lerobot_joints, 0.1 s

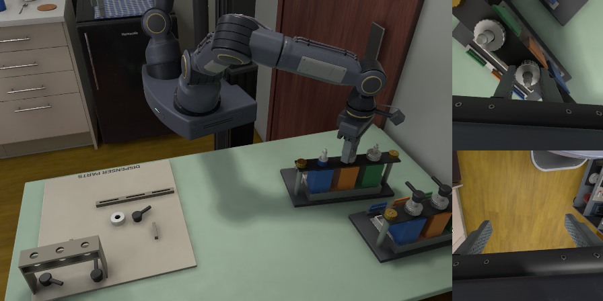R joints 20 -22 18 115 -13 86 -2, 250 -279 305, 0 0 -100, 0 100 0, 110. L joints 77 36 -70 78 50 76 148, -149 649 140, 0 1 -100, 91 41 0, 34. Torso joints 533. Base. Camera 510 1196 775, -37 -69 -62, -88 47 1
{"right_j1.pos": 20.3, "right_j2.pos": -22.3, "right_j3.pos": 18.1, "right_j4.pos": 114.7, "right_j5.pos": -13.2, "right_j6.pos": 85.5, "right_j7.pos": -2.4, "right_grip.pos": 100, "left_j1.pos": 77.3, "left_j2.pos": 35.7, "left_j3.pos": -69.5, "left_j4.pos": 77.9, "left_j5.pos": 49.8, "left_j6.pos": 76.2, "left_j7.pos": 148.3, "left_grip.pos": 31, "t1.pos": 532.7, "forward.pos": 0.0, "left.pos": 0.0, "turn_left.pos": 0.0}

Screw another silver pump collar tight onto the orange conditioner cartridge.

{"right_j1.pos": 20.3, "right_j2.pos": -22.3, "right_j3.pos": 18.2, "right_j4.pos": 114.7, "right_j5.pos": -13.2, "right_j6.pos": 85.5, "right_j7.pos": -2.4, "right_grip.pos": 100, "left_j1.pos": 78.4, "left_j2.pos": 34.2, "left_j3.pos": -66.3, "left_j4.pos": 77.9, "left_j5.pos": 47.5, "left_j6.pos": 74.9, "left_j7.pos": 133.6, "left_grip.pos": 28, "t1.pos": 532.7, "forward.pos": 0.0, "left.pos": 0.0, "turn_left.pos": 0.0}
